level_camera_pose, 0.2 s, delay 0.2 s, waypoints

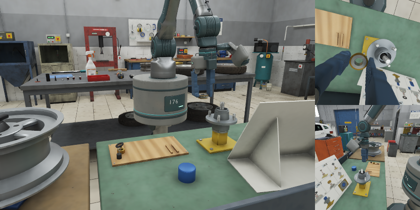R 199 183 819, 8 100 1, 97 -8 21, 41. Base. Camera 418, 0 27 96, 100 0 0
R550546455508600501597492521041 B500500500

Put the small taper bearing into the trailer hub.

R572546462508600504591492542031 B499500500
